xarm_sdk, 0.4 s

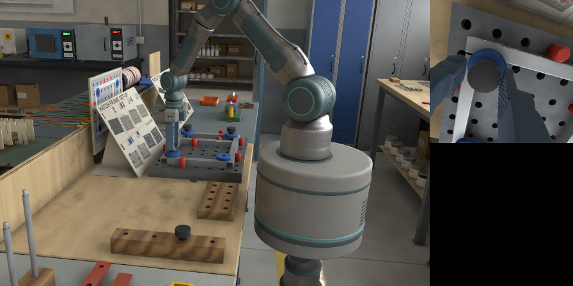R 561 -101 102, 1 0 -100, 30 -96 0, 47. Base. Camera -217 1200 598, 40 -86 -31, -90 -43 2
arm.set_servo_cartesian([560.6, -101.5, 101.8, 179.9, -0.3, 17.2])
arm.set_gripper_position(441)
base.move(0.0, 0.0, 0.0)

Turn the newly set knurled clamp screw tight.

arm.set_servo_cartesian([567.4, -98.0, 100.8, 180.0, -0.2, 36.3])
